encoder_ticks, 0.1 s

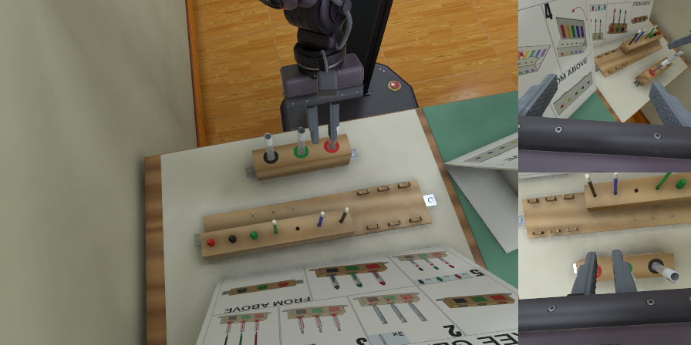R joints 54 60 -81 115 -57 -39 -52, 450 -210 909, 37 3 -93, 4 -100 -2, 18. L joints -39 57 11 128 -32 0 -116, 401 181 999, 55 -66 -51, -59 -74 33, 110. Torso joints 830. Base. Camera 740 -288 1426, -41 -6 -91, 9 99 -11
2665,2729,1132,3354,1397,1601,1458,18,1606,2694,2170,3508,1678,2053,726,110,830,0,0,2048

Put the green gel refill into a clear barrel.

2686,2731,1154,3277,1390,1652,1431,18,1606,2694,2171,3508,1678,2053,726,110,830,0,0,2048
